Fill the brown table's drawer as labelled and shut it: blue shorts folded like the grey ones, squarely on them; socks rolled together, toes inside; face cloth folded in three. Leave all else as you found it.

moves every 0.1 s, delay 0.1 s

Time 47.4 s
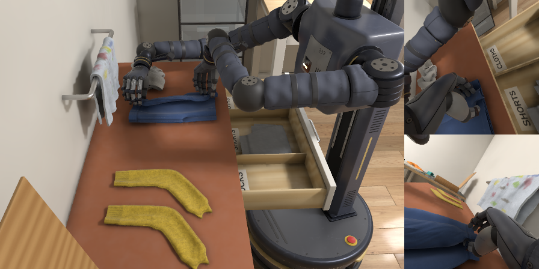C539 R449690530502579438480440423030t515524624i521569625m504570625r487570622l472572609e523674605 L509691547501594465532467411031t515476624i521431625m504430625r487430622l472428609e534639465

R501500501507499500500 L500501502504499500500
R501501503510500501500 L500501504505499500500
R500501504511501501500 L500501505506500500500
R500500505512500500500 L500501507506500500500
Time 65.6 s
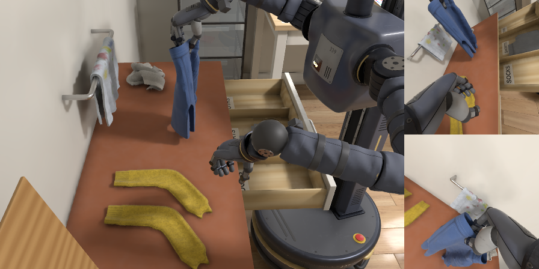C539 R494625505487599500401487498000t515531624i521546624m505546625r487547621l472548610e525599586 L529670424500600501560500420031t515476624i521431625m504430625r487430622l472428609e620634388

B438500498
B436500499
B438500499
B442500499
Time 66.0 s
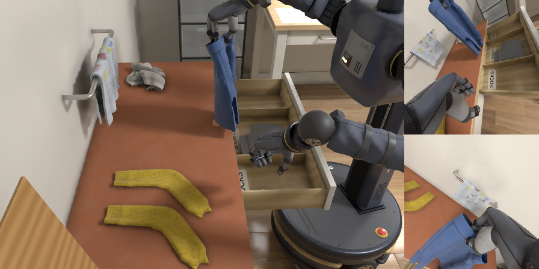C539 R517625512486599500401486498000t515531624i521546624m505546625r487547621l472548610e545599592 L552670432500600500559500420031t515476624i521431625m504430625r487430622l472428609e639634394

B449500499
B458500499
B470500500
B482500500
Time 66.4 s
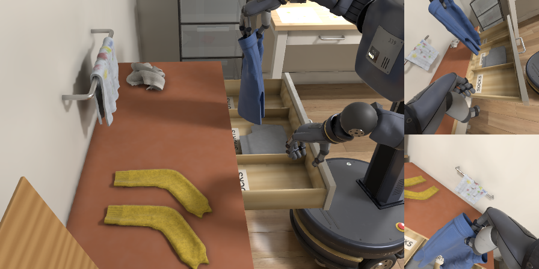C539 R539625519486599500401486498000t515531624i521546624m505546625r487547621l472548610e566599599 L574669438499600500559501419031t515476624i521431625m504430625r487430622l472428609e661634400

hold
hold
hold
hold
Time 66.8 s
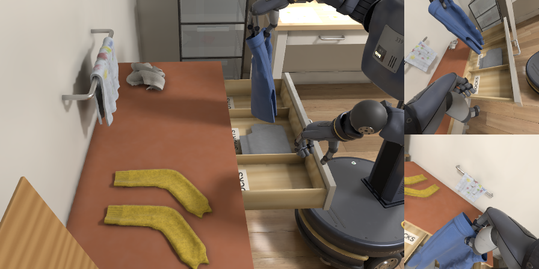C539 R543625521486599500401486498000t515531624i521546624m505546625r487547621l472548610e571599600 L577669440500600500559501419031t515476624i521431625m504430625r487430622l472428609e665634401

hold
hold
hold
hold
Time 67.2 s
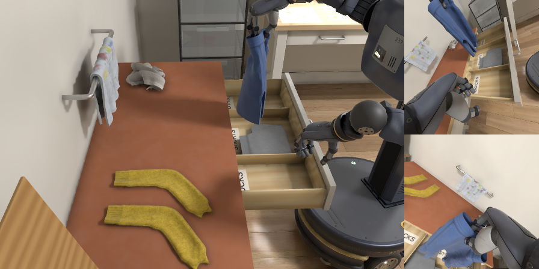C539 R543625520486599500401486498000t515531624i521546624m505546625r487547621l472548610e571599600 L577669440500600500559501419031t515476624i521431625m504430625r487430622l472428609e665634401

hold
hold
hold
hold
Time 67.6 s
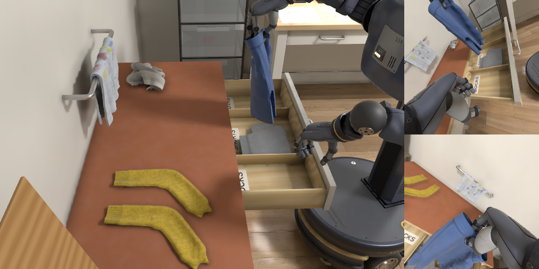C539 R543625520486599500401486498000t515531624i521546624m505546625r487547621l472548610e571599600 L577669439500600500559500419031t515476624i521431625m504430625r487430622l472428609e665634401

hold
hold
hold
hold
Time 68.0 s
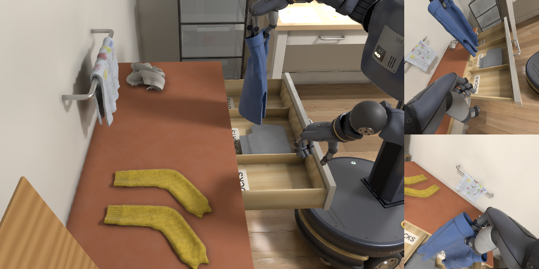C539 R543625520486599500401486498000t515531624i521546624m505546625r487547621l472548610e571599600 L577669439500600500559500419031t515476624i521431625m504430625r487430622l472428609e665634401

hold
hold
hold
hold
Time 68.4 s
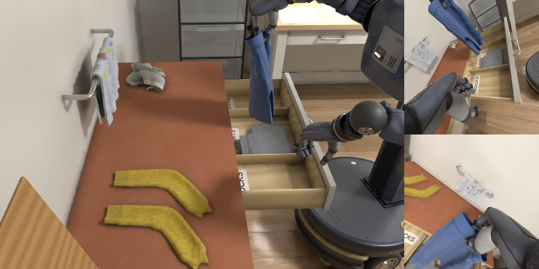C539 R543625520486599500401486498000t515531624i521546624m505546625r487547621l472548610e571599600 L577669439500600500559500419031t515476624i521431625m504430625r487430622l472428609e665634401

hold
hold
hold
hold
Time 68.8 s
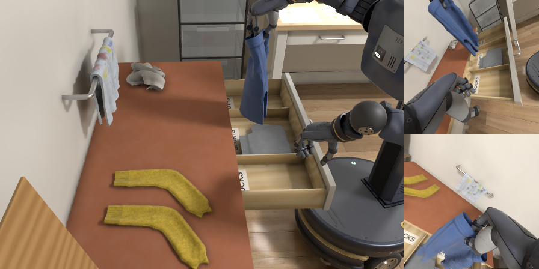C539 R543625520486599500401486498000t515531624i521546624m505546625r487547621l472548610e571599600 L577669439500600500559500419031t515476624i521431625m504430625r487430622l472428609e665634401

hold
hold
hold
hold
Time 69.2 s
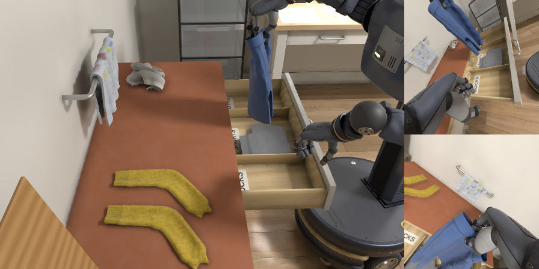C539 R543625520486599500401486498000t515531624i521546624m505546625r487547621l472548610e571599600 L577669439500600500559500419031t515476624i521431625m504430625r487430622l472428609e665634401

hold
hold
hold
hold
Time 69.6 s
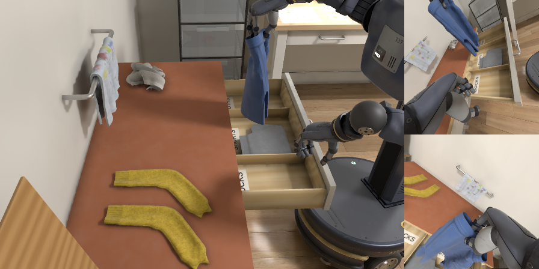C539 R543625520486599500401486498000t515531624i521546624m505546625r487547621l472548610e571599600 L577669439500600500559500419031t515476624i521431625m504430625r487430622l472428609e665634401

hold
hold
hold
hold
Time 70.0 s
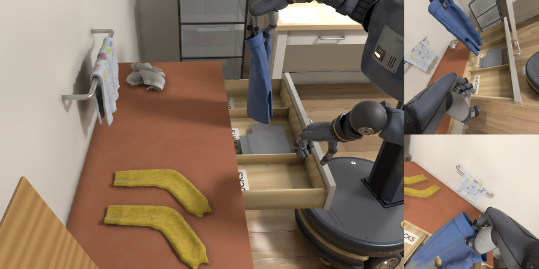C539 R543625520486599500401486498000t515531624i521546624m505546625r487547621l472548610e571599600 L577669439500600500559500419031t515476624i521431625m504430625r487430622l472428609e665634401

hold
hold
hold
hold
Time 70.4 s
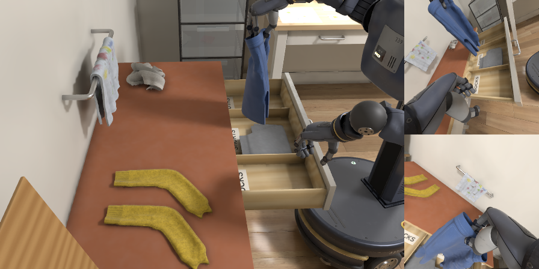C539 R543625520486599500401486498000t515531624i521546624m505546625r487547621l472548610e571599600 L577669439500600500559500419031t515476624i521431625m504430625r487430622l472428609e665634401

hold
hold
hold
hold
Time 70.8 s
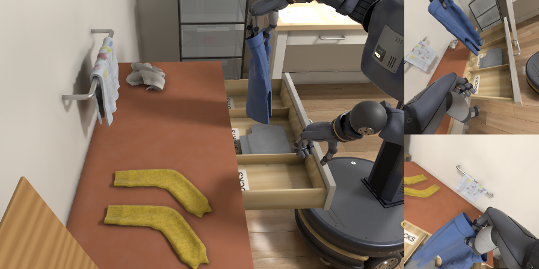C539 R543625520486599500401486498000t515531624i521546624m505546625r487547621l472548610e571599600 L577669439500600500559500419031t515476624i521431625m504430625r487430622l472428609e665634401

hold
hold
hold
hold
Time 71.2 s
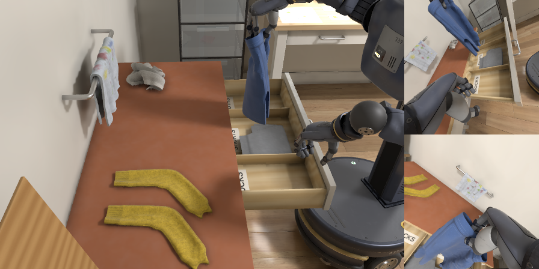C539 R543625520486599500401486498000t515531624i521546624m505546625r487547621l472548610e571599600 L577669439500600500559500419031t515476624i521431625m504430625r487430622l472428609e665634401

hold
hold
hold
hold
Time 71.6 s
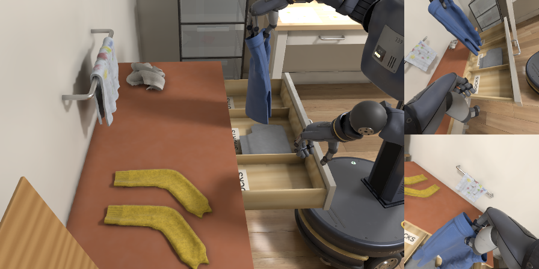C539 R543625520486599500401486498000t515531624i521546624m505546625r487547621l472548610e571599600 L577669439500600500559500419031t515476624i521431625m504430625r487430622l472428609e665634401

hold
hold
hold
hold
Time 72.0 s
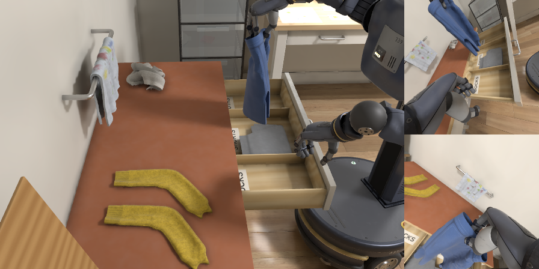C539 R543625520486599500401486498000t515531624i521546624m505546625r487547621l472548610e571599600 L577669439500600500559500419031t515476624i521431625m504430625r487430622l472428609e665634401

hold
hold
hold
hold
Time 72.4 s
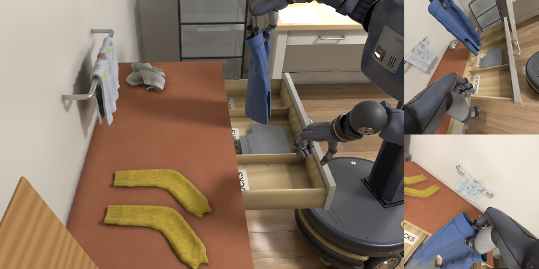C539 R543625520486599500401486498000t515531624i521546624m505546625r487547621l472548610e571599600 L577669439500600500559500419031t515476624i521431625m504430625r487430622l472428609e665634401

hold
hold
hold
hold
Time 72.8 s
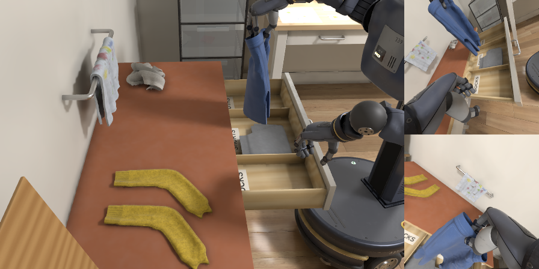C539 R543625520486599500401486498000t515531624i521546624m505546625r487547621l472548610e571599600 L577669439500600500559500419031t515476624i521431625m504430625r487430622l472428609e665634401

hold
hold
hold
hold
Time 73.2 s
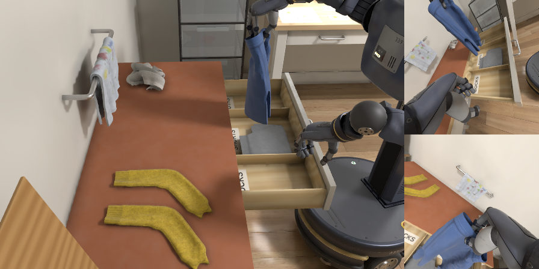C539 R543625520486599500401486498000t515531624i521546624m505546625r487547621l472548610e571599600 L577669439500600500559500419031t515476624i521431625m504430625r487430622l472428609e665634401

hold
hold
hold
hold
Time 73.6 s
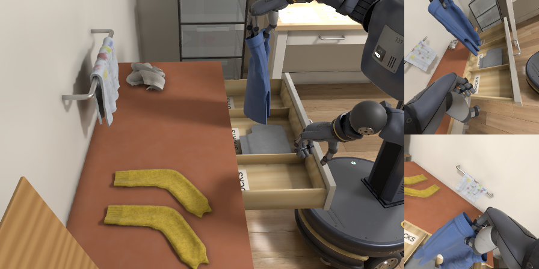C539 R543625520486599500401486498000t515531624i521546624m505546625r487547621l472548610e571599600 L577669439500600500559500419031t515476624i521431625m504430625r487430622l472428609e665634401

hold
hold
hold
hold
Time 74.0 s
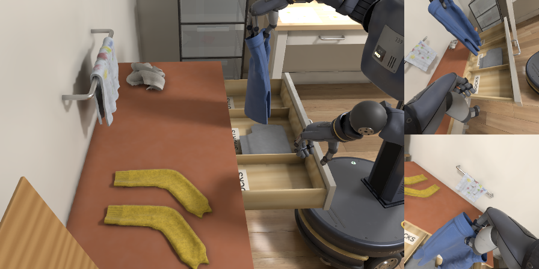C539 R543625520486599500401486498000t515531624i521546624m505546625r487547621l472548610e571599600 L577669439500600500559500419031t515476624i521431625m504430625r487430622l472428609e665634401

hold
hold
hold
R500501502
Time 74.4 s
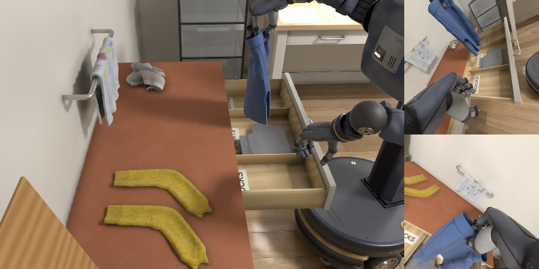C539 R543625520486599500401486498000t515531624i521546624m505546625r487547621l472548610e571599600 L577669439500600500559500419031t515476624i521431625m504430625r487430622l472428609e665634401

R499503505
R498505510
R498508513
R498510514
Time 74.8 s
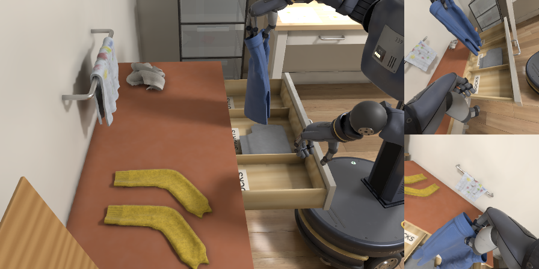C539 R542627523486599500401486498000t515531624i521546624m505546625r487547621l472548610e571601604 L577670439500600500559501419031t515476624i521431625m504430625r487430622l472428609e665634401

R498510514
R498510513
R499511513
R499512512
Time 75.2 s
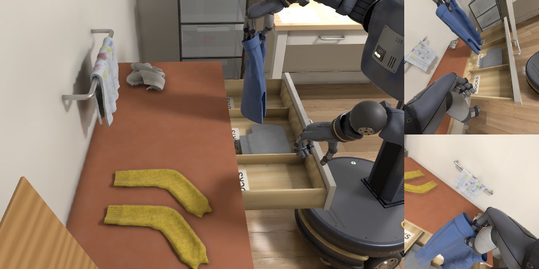C539 R541631528486599500401486498000t515531624i521546624m505546625r487547621l472548610e571603608 L577669439500600500559501419031t515476624i521431625m504430625r487430622l472428609e665634401

R498512512
R498512511
R499513510
R500513509
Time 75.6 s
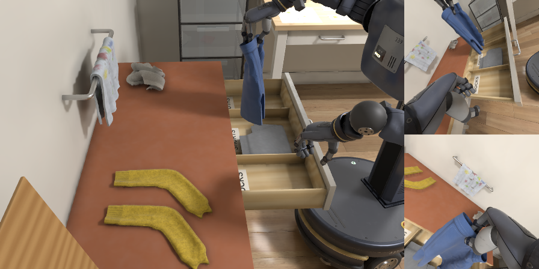C539 R541637534486599500401486498000t515531624i521546624m505546625r487547621l472548610e571608615 L577669439500600500559500419031t515476624i521431625m504430625r487430622l472428609e665634401

R500513508
R500514508e502505509
R500515507e502505509
R500517507e502506508
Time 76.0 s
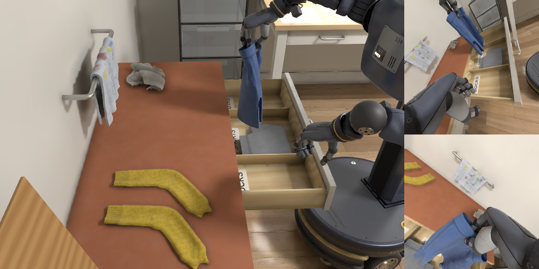C539 R540643537486599500401486498000t515531624i521546624m505546625r487547621l472548610e572610618 L577669439500600500559501419031t515476624i521431625m504430625r487430622l472428609e665634401

R500519507e501510507
R500518507e501510507
R500518506
R501516504
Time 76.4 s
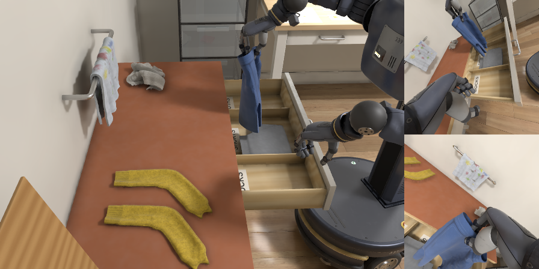C539 R540650540486599500401486498000t515531624i521546624m505546625r487547621l472548610e572614622 L577669439500600500559501419031t515476624i521431625m504430625r487430622l472428609e665634401

R501513503
R500510501
R500507499500500499500
R501504493
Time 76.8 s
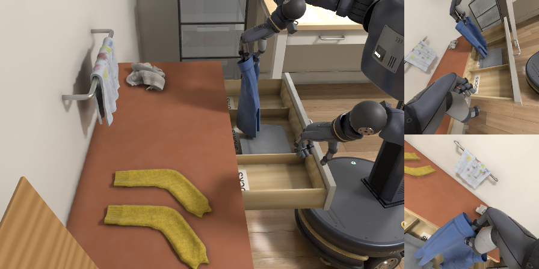C539 R540657541486599500401486498000t515531624i521546624m505546625r487547621l472548610e572617623 L577669439500600500559500419031t515476624i521431625m504430625r487430622l472428609e665634401

R502503487500500499500
R503503482
R504503479500500498500
R505502480
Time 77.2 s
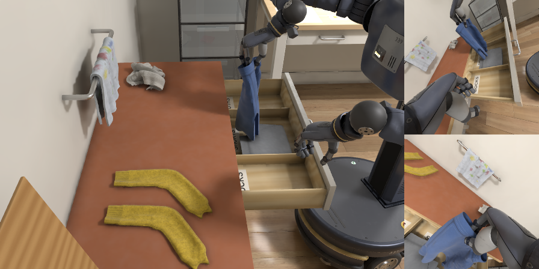C539 R541659536488599500401488498000t515531624i521546624m505546625r487547621l472548610e570618618 L577669439500600500559500419031t515476624i521431625m504430625r487430622l472428609e665634401

R505502481500500499500e495495481
R506503483e496495482
R506502485500500499500e496500484
R507503486e496502485
